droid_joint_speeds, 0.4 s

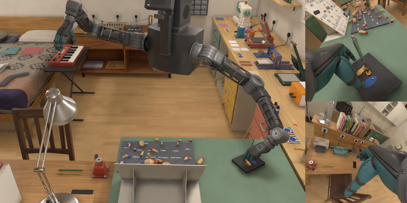R joints 107 79 -67 103 -93 95 -157, 478 -434 609, 0 0 -100, 100 0 0, 96, tips 15 -12 123, 21 106 124, 4 106 125, -13 107 122. L joints -35 55 30 67 104 -79 -86, 233 639 67, -19 -14 -97, -74 67 5, 50, tips 15 -2 124, 15 -90 125, 6 -44 74, -10 -40 66. Torso joints 759. Base. Camera 1553 795 1186, -73 -45 -52, -52 85 0

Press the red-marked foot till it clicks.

[0.00, 0.00, 0.00, 0.00, 0.00, 0.00, 0.00, 0.00, 0.000, 0.000, 0.000, 0.000, 0.000, 0.000, 0.000, 0.000, 0.000, 0.000, 0.000, 0.000, 0.07, 0.21, -0.20, -0.05, -0.13, -0.28, -0.44, 0.52, 0.000, -0.006, 0.000, 0.000, 0.002, 0.000, 0.000, 0.000, 0.002, 0.000, 0.003, 0.000, 0.000, 0.000, 0.000, 0.000]
